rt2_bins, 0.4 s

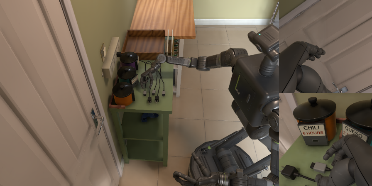R 509 -416 900, 16 67 -72, 97 -22 0, 21, tips 15 22 124, 15 71 125, 6 43 74, -10 40 66, -21 39 59. L 476 299 1141, 55 -82 16, -83 -56 -2, 96, tips 15 12 123, 21 -106 124, 4 -106 125, -13 -107 122, -28 -104 102. Base. Camera 675 698 2056, -7 -68 -73, -98 18 -7

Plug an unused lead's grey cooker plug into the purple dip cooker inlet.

0 139 135 108 128 128 127 200 128 128 128 128 128 128 128 128 128 128 128 128 128 128 128 128 128 128 128 128 128 0 128 128 128 128 128 128 128 128 128 128 128 128 128 128 128 128 128 128
